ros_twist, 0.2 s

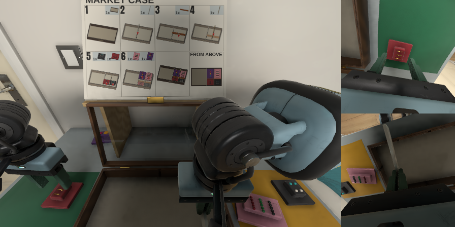R 358 -69 107, 0 0 -100, 0 100 0, 5. L 428 322 70, 0 1 -100, 5 100 1, 60. Base. Head 0 32. Camera 237 0 418, 85 0 -53, 0 -100 0

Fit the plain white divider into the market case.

right_twist: {linear: {x: 0.026, y: 0.235, z: -0.008}, angular: {x: 0.00, y: 0.00, z: 0.00}}
right_gripper: {position: 0.000}
left_twist: {linear: {x: 0.000, y: 0.000, z: 0.000}, angular: {x: 0.00, y: 0.00, z: 0.00}}
left_gripper: {position: 0.060}
cmd_vel: {linear: {x: 0.000, y: 0.000}, angular: {z: 0.00}}
head: {pan: 0.00, tilt: 0.00}
